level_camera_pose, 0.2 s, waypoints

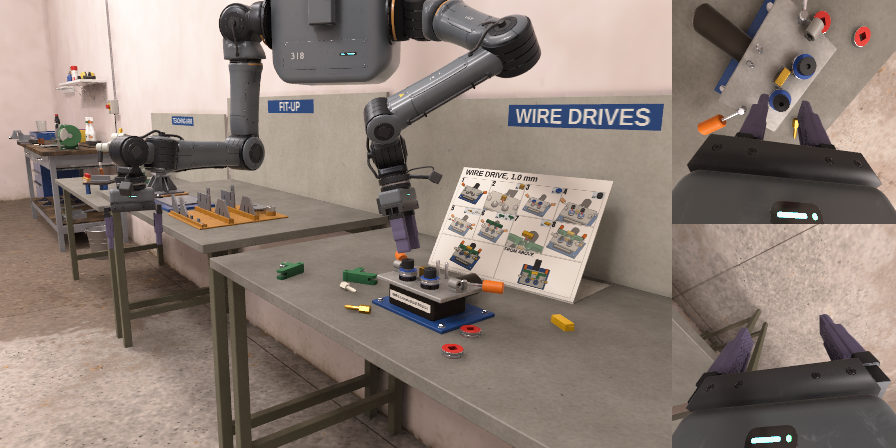R -471 305 1250, 0 100 -4, -92 -2 -40, 94. L 153 296 1153, 19 96 -20, -49 -8 -87, 42. Base. Camera 442, 0 21 98, 100 1 0
R382576562500600496408498460094 L538574538519596480451492413042 B500500500

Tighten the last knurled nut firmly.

R382576563 L538573538512599492493493400037
